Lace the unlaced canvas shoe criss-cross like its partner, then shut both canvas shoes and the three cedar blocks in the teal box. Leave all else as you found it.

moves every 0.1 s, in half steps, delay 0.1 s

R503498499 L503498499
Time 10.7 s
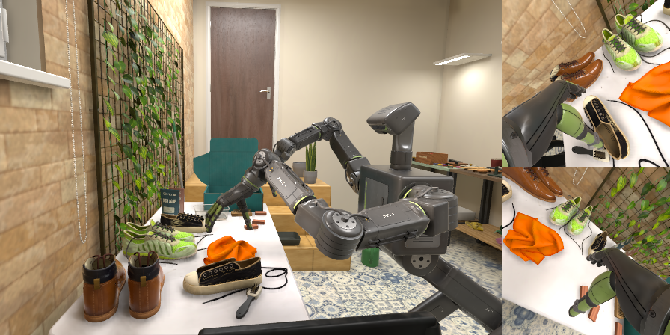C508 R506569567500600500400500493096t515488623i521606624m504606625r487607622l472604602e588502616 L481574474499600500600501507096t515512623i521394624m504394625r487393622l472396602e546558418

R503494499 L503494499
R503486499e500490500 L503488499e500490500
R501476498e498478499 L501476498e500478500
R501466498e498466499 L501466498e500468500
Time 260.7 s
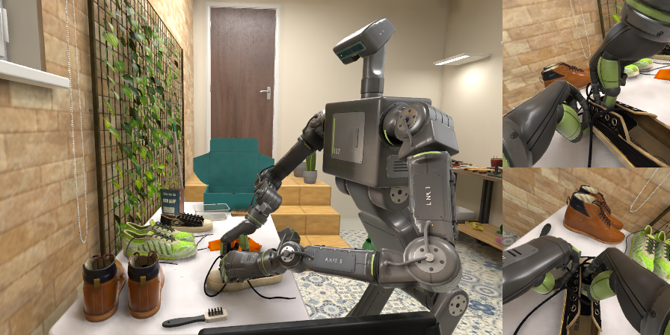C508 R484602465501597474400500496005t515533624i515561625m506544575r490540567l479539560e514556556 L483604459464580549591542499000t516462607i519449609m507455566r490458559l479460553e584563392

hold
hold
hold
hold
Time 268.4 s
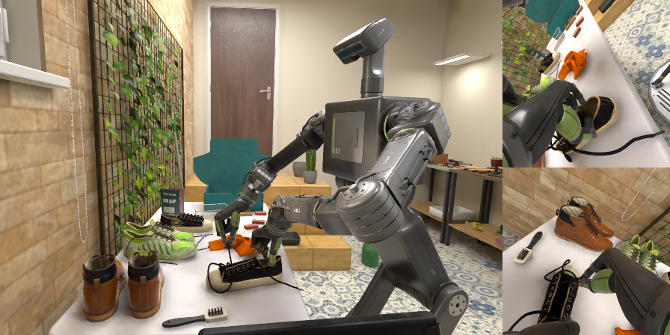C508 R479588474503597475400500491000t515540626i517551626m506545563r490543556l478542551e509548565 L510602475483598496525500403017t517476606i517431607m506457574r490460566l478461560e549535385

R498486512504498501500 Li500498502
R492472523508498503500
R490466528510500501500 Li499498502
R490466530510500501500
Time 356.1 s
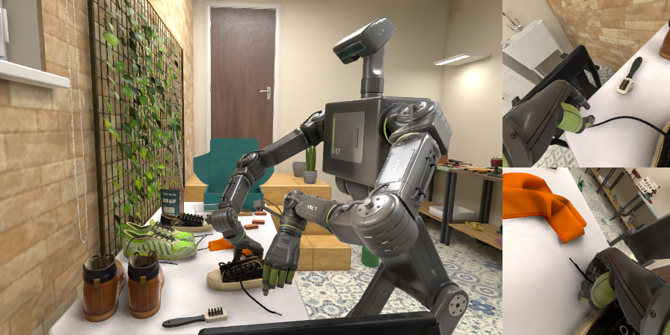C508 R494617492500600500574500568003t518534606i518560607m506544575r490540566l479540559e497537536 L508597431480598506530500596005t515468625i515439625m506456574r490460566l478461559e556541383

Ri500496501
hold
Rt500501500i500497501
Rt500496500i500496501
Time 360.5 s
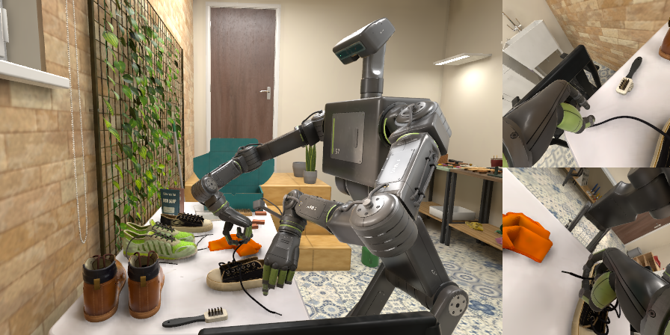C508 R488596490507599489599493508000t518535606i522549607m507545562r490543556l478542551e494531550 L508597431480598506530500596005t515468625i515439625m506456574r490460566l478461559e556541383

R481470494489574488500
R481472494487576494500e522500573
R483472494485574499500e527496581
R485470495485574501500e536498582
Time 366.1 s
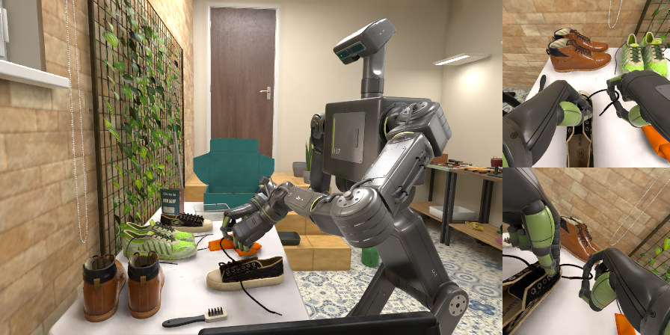C508 R479593490471592474412464471000t518536606i522549607m507545562r490543556l478542551e565573565 L492589474488585551590488543000t514456624i518447626m506455562r490457556l478458550e548540390

L524502466489502477500i500503499m500501504r500501503l501501503
L516500478494502485500m500501505r500501504
Lm500501504r500501503l501501503
hold
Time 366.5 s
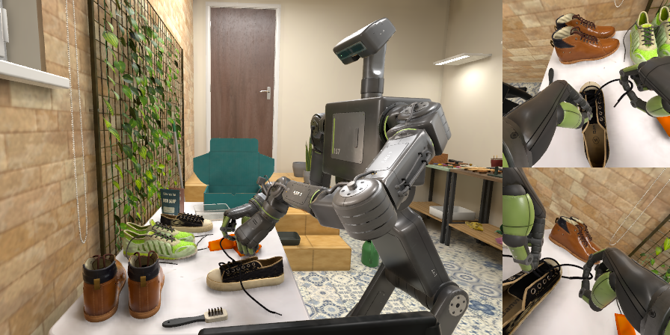C508 R479592490471592474412464471000t518536606i522549607m507545562r490543556l478542551e565573565 L496590468500589546588479542000t514458624i517447626m506456566r490458559l478459553e547535386

hold
L502502507482516498500
L504508512465530497500
L506510515463532496500e454474537
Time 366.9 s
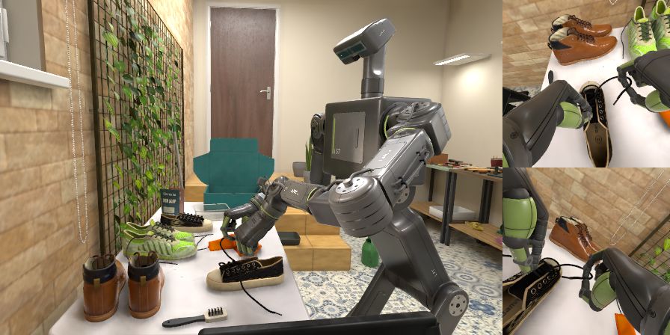C508 R480592490471592474412464471000t518536606i522549607m507545562r490543556l478542551e565573565 L496590469504593537591482537000t514458624i517447626m506456567r490458560l479460554e546534387

L506514513470526496500t501497499
L506518508482516498500r500500501
L504522506494506500500m500500501
L501522503
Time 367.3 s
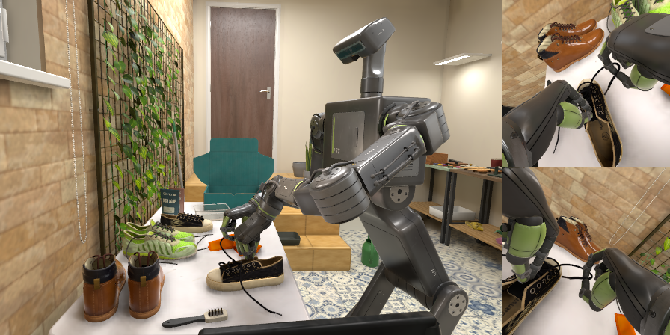C508 R479593490471592474411464471000t518536606i522549607m507545562r490543556l478542551e565573565 L497595470510598518596486525000t514458624i517447626m506456567r490458560l479460554e538530394

L495518502
L485512499
R500498500501502503500 L477506499
R499502497509506511500 L475502498
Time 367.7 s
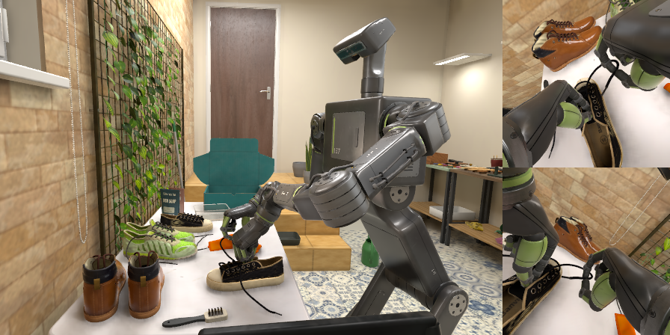C508 R479592490471592474412464471000t518536606i522549607m507545562r490543556l478542551e565573565 L495598470510598519596486524000t514458624i517447626m506456568r490458561l479460555e538532395

R499506496516512520500e529512464 L477502499502498501500
R500508494521514526500e530510462 L491500501507494504500t501499499i500500499m500500501r500501501l500500501
R500508494523516527500e522506467 L506496502512490508500t501506500i499495500m500500504r500501503l500500503
R498508495523516527500e514504471 L512496502514486509500t501510500i499491500m500500506r500501505l500500503
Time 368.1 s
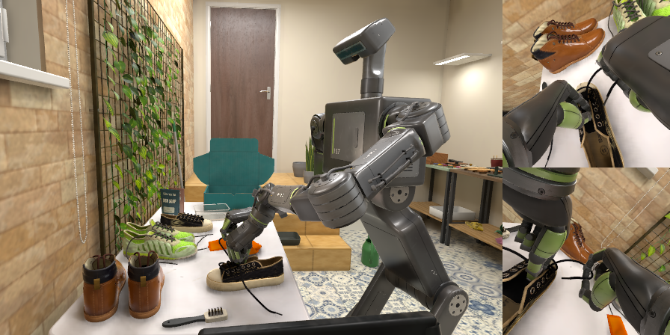C508 R478594490455589489415454473000t518536606i522549607m507545562r490543556l478542551e570575559 L491599471508597522595486527000t514459624i517447625m506456569r490459561l479460555e538533396

R498510495521514526500e508504475 L510496501514484509500i498492501l500500503
R498512495521514526500e501504479 L509498505514486509500t500508501i498493500
R498508495521514526500e491504482 L508498507514486509500t501505501
R499504497513510517500e491502490 L506500506l500501501
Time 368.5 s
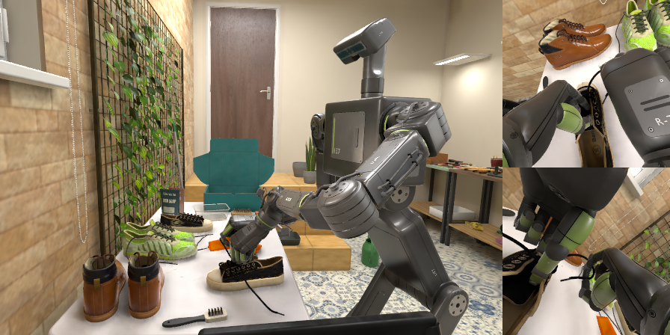C508 R477596489439579508422443473000t518536606i522549607m507545562r490543556l478542551e572576553 L492598472499595533593489536005t514467624i516439625m506456574r490460566l478460559e542537394

L503498503504496501500
L501498503
Li499499500
Lt502502501
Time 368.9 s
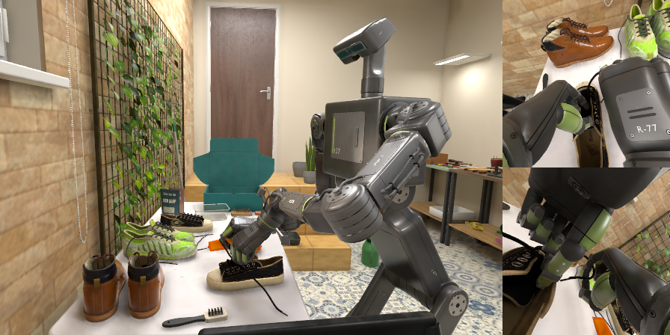C508 R477597489436575513425440473000t518536606i522549607m507545562r490543556l478542551e571576552 L493598472496593536592489538007t514468624i515438625m506456575r490460566l478461559e544539393

Li499500500l501500500
hold
hold
Li499500501
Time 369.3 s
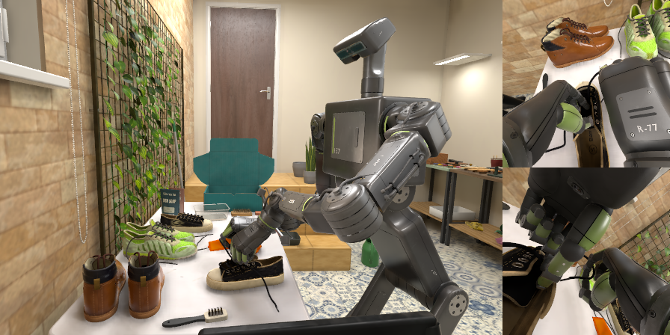C508 R477597489436575513425440473000t518536606i522549607m507545562r490543556l478542551e571576552 L493598472496593536592489538007t515468625i515438625m506456575r490460566l479461559e544539393

hold
hold
hold
Lt501501501
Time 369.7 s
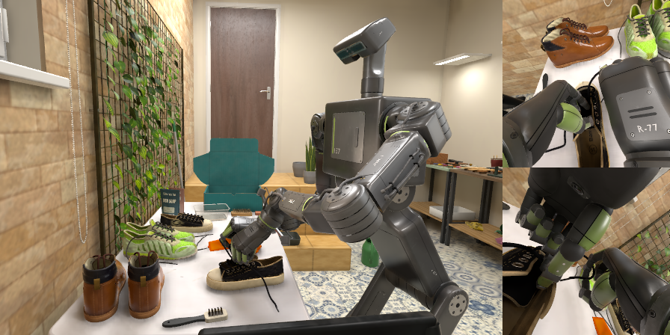C508 R477597489436575513425440473000t518536606i522549607m507545562r490543556l478542551e571576552 L493598472496593536592489538007t515468625i515438626m506456575r490460566l479461559e544539393

Li500500499
hold
Lt501501500i500500499
hold
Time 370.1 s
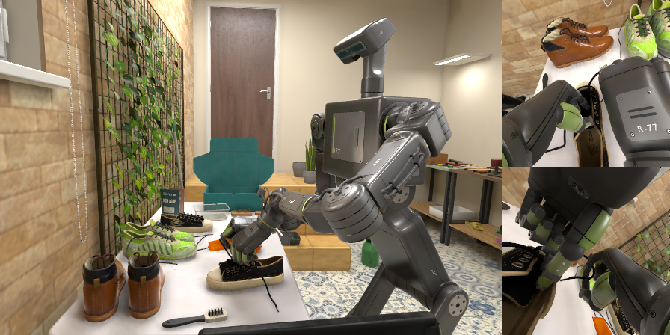C508 R477597489436575513425440473000t518536606i522549607m507545562r490543556l478542551e571576552 L493598472496593536592489538006t515468625i515439625m506456575r490460566l479461559e544539393

hold
R504500501490500499500e496500511 Lt500500499i500499501
R508502503477502499500e490498524
R509502505469504498500e495496526
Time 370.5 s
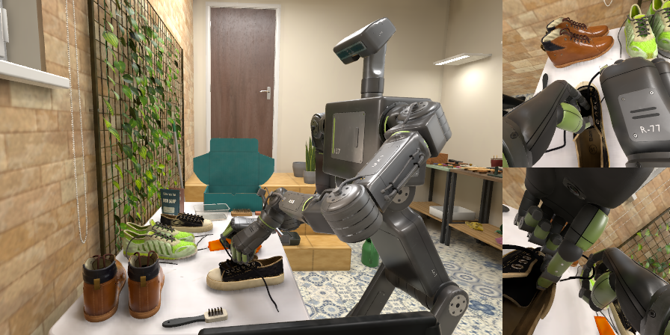C508 R477597489436576509424439477000t518536606i522549607m507545562r490543556l478542551e571576553 L493598472496593536592489538005t515468624i516439625m506456575r490460566l479461559e544539393

R509504505467504497500 L501498503
R509506503467502497500
R510504501469502498500 Lt501501501
R506502500480502497500
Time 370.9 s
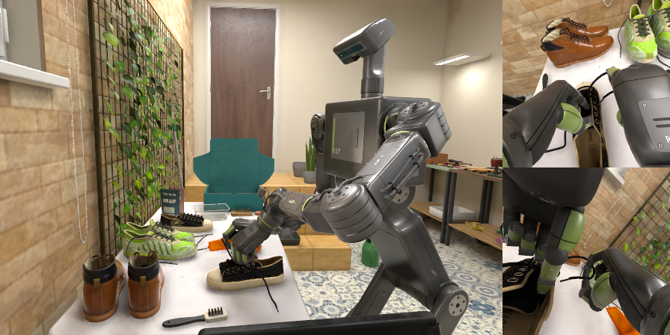C508 R479598489437577492423437494000t518536606i522549607m507545562r490543556l478542551e572575557 L493598472496593536592489538005t515467624i516439626m506456575r490460566l479461559e544539393

R502500501492502499500 Lt501502501
hold
hold
hold
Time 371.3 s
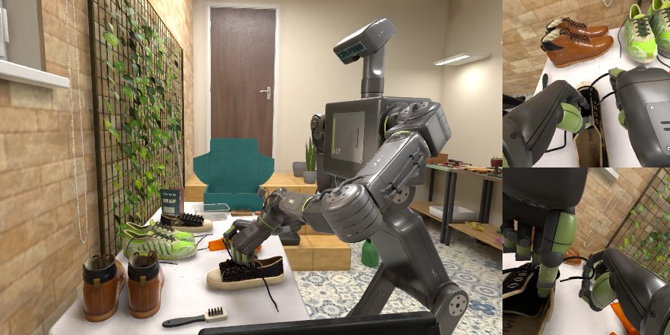C508 R479599489438577488422437499000t518536606i522549607m507545562r490543556l478542551e573575557 L493598472496593536592489538006t515468625i516439626m506456575r490460566l479461559e544539393

R505500498
R506500494
R506502494e494500500
R504502495e485500506
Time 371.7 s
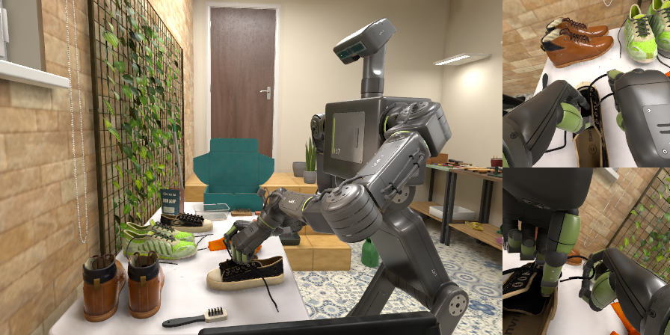C508 R480599488438577488422437499000t518536606i522549607m507545562r490543556l478542551e574575557 L493598472496593536592489538006t515468625i516439626m506456575r490460566l479461559e544539393

R503500497e485500507
R506500496e487500506
R508500494e493500502
R511502493500502500500e501500496 Lt501501500
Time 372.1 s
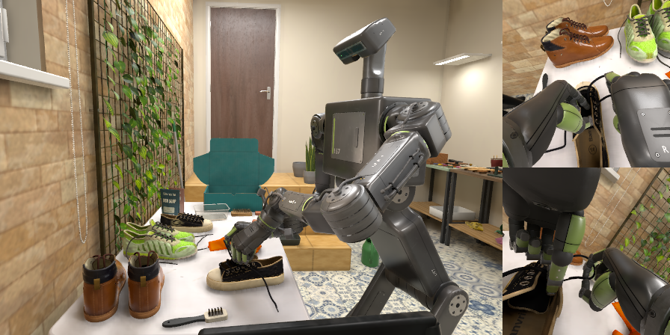C508 R480600487438577488422437499000t518536606i522549607m507545562r490543556l478542551e571575558 L493598472496593536592489538006t515468625i516439626m506456575r490460566l479461559e544539393

R516502495499514504500e505504480
R521502494498524506500e504506470
R517500487e495506477
R512502483498502499500e485502493
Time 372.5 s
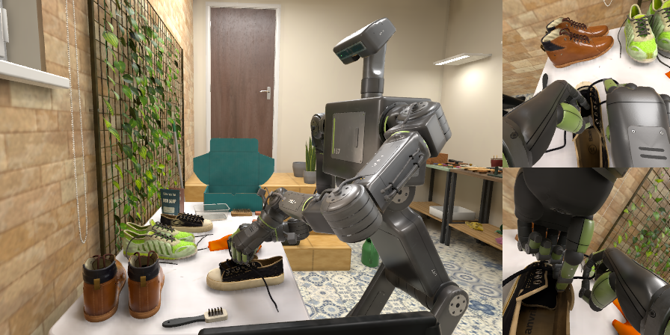C508 R484600485435575494424435507000t518536606i522549607m507545562r490543556l478542551e571576554 L493598472496593536592489538006t515468624i516439626m506456575r490460566l479461559e544539393

R510506482499494497500e482500502
R508506482499492497500e484500505
R509506480499490497500e487500502
R508506482499492497500
